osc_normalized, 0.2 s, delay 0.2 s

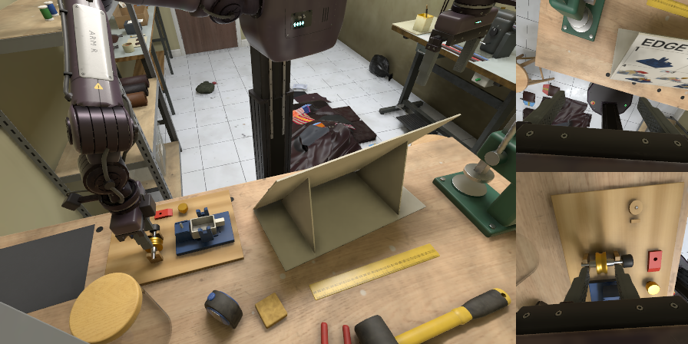R 392 -589 961, 0 0 -100, -98 21 0, 38. L 463 129 1185, 0 0 -100, 0 -100 0, 110. Base. Camera 799 -479 1466, -65 28 -71, 44 89 -6

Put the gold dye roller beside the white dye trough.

[-0.002, 0.001, -0.045, 0.000, 0.000, 0.000, 0.31, 0.000, 0.000, 0.000, 0.000, 0.000, 0.000, -1.00, 0.000, 0.000, 0.000]
